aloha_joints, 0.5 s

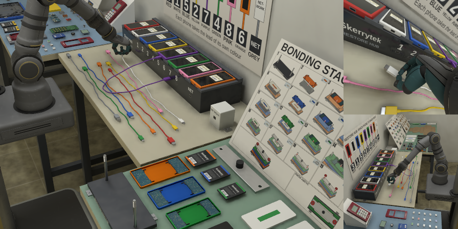R joints 6 14 35 120 -61 30 103, 477 161 31, 5 22 -98, 92 -39 -4, 0, tips 15 32 91, 16 44 92, 5 37 54. Torso joints 475. Base. Camera -147 -1418 802, 41 74 -54, 88 -47 2
[0.113, 0.238, 0.608, 2.094, -1.069, 0.518, 1.792, 0.00, 0.015, 0.032, 0.091, 0.016, 0.044, 0.092, 0.005, 0.037, 0.054, 0.475, 0.000, 0.000, 0.000]

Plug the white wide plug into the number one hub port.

[-0.077, 0.395, 0.610, 1.894, -1.067, 1.040, 2.332, 0.01, 0.016, 0.036, 0.088, 0.017, 0.040, 0.090, 0.005, 0.037, 0.057, 0.475, 0.000, 0.000, 0.000]
